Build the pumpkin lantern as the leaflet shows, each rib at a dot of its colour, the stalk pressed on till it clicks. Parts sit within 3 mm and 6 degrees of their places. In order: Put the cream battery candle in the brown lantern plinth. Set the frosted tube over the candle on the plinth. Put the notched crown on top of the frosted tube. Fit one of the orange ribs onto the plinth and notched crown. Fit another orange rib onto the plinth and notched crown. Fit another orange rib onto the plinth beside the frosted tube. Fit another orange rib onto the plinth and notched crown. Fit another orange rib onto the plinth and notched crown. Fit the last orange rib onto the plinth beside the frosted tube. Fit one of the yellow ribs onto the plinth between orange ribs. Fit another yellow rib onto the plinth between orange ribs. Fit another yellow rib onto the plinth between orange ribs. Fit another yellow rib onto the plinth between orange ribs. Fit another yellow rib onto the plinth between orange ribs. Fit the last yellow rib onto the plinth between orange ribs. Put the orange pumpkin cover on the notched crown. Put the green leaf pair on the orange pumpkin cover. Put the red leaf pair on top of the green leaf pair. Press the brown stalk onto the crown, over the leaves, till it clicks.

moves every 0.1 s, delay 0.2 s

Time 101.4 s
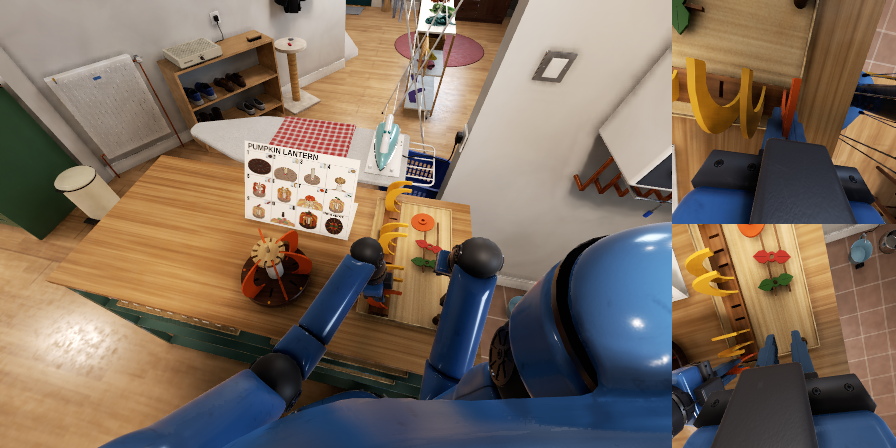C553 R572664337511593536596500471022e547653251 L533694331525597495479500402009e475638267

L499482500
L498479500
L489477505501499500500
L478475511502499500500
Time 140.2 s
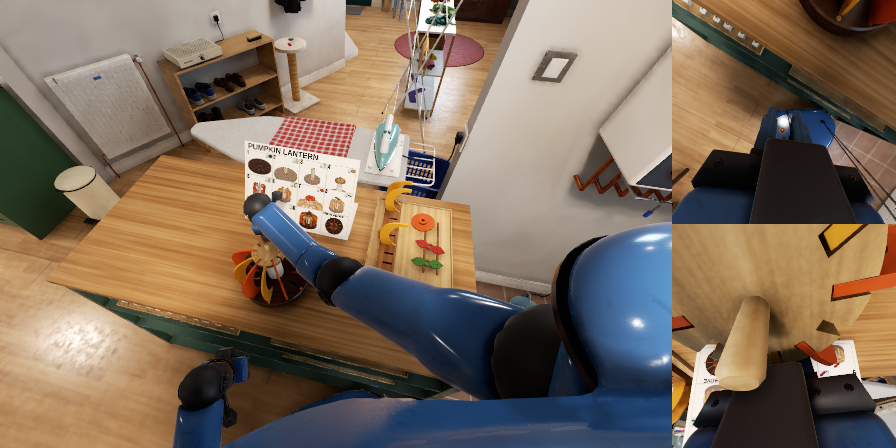C552 R450692382501597526400500505022e504623309 L438699288495593537599500515021e453644187

R501475512
R502473512499501500500
R505475511499509502500
R510477510500518505500
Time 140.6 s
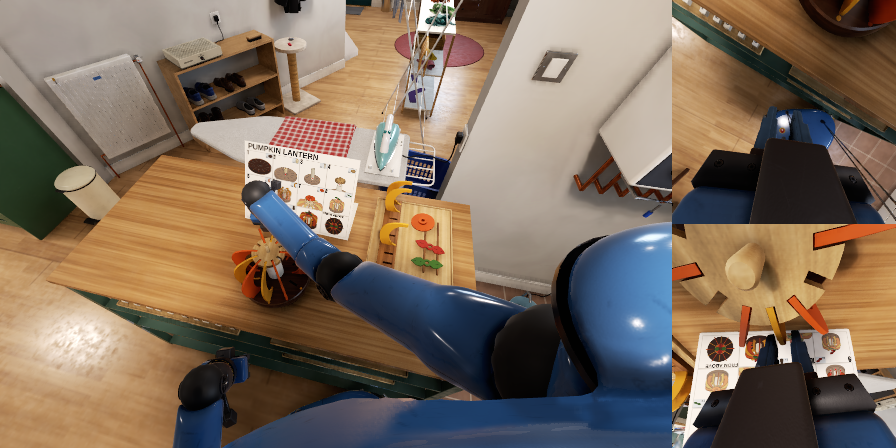C553 R451682386501597526400500505022e503620312 L438699288495593537599500515021e454644187

R515481508499526507500
R519484507499533508500
R522487505499538509500
R525489504498541509500
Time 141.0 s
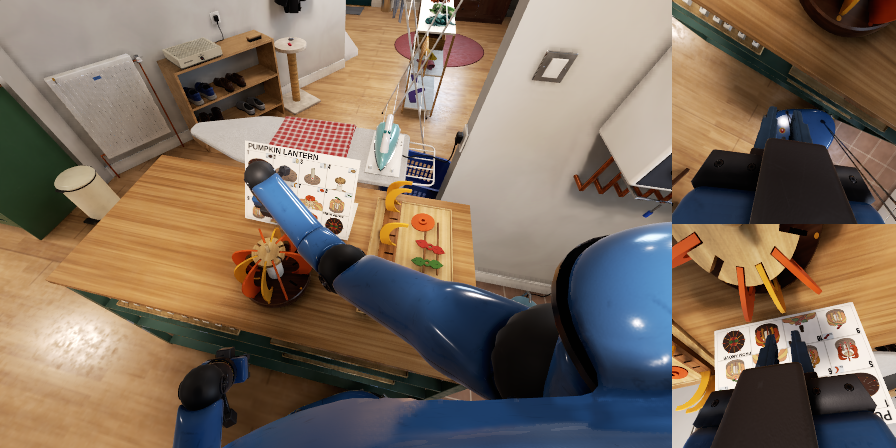C552 R456673391501597524407492536022e506620315 L438699288495593537599500515021e454644187

R528490503498544510500
R530492502498546510500
R532494501498547509500
R533495501498547509500
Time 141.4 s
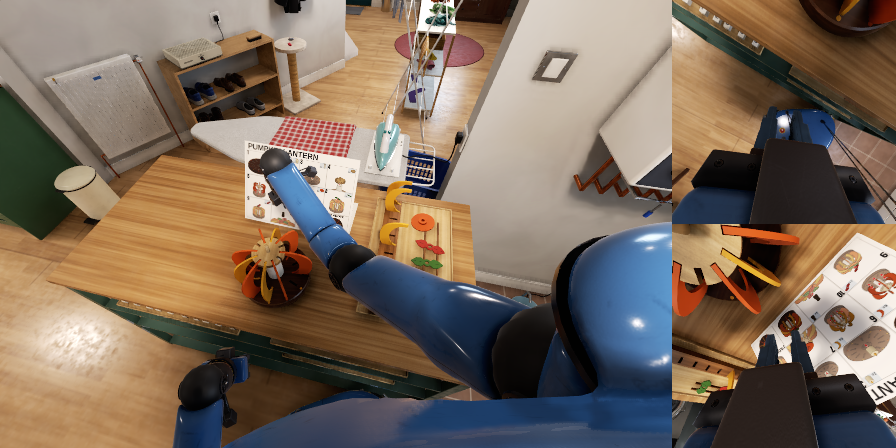C553 R467668393501598521450482585022e513624315 L438699288495593537599500515021e454644187

R535497501498547509500
R536498500498547508500
R536498499498547508500
R537499499498547507500
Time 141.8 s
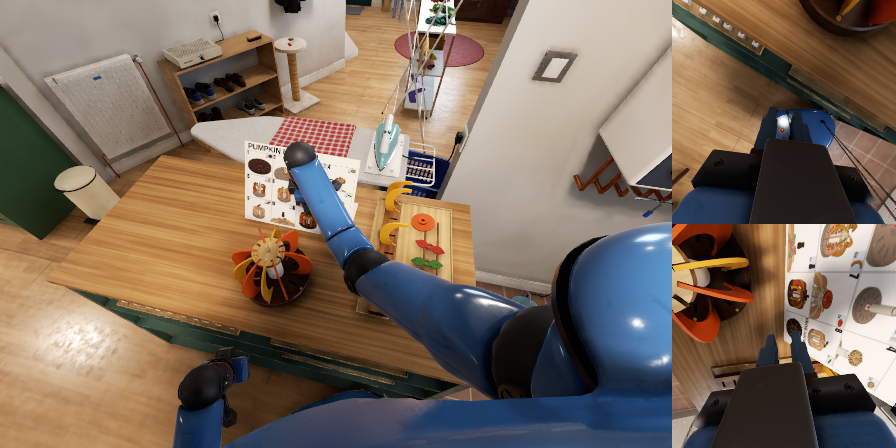C553 R482666393500598517521483596022e520628315 L438699288495593537599500515021e454644187

R537499499498547507500
R537500498498546507500
R537501498497547506500
R537502498497547505500
